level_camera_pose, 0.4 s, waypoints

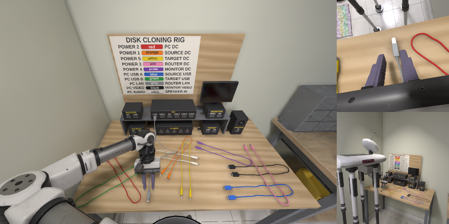R -89 619 247, 4 84 -54, -100 2 -4, 27. Base. Camera 677, 0 61 79, 100 0 0
R478655312504584446400502496027 B500500500

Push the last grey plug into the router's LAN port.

R477655311503583444400502497027
